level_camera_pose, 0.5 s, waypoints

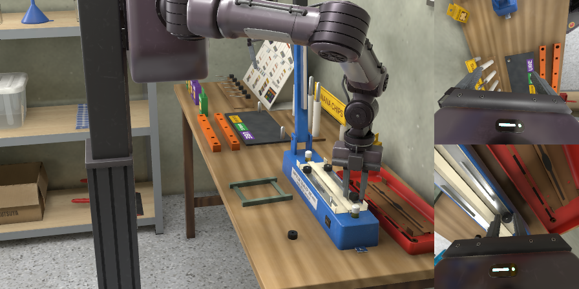R 324 643 1241, 0 100 0, 94 0 -34, 27. L 174 446 1744, 21 98 -7, -97 22 7, 110. Base. Camera 726, 0 38 92, 100 1 0
R581661560500600500594500466027 L543612686521598493403522507110 B500500500

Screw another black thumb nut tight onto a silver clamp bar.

R581661560500600500582500558000 L543611686521597493403522507110
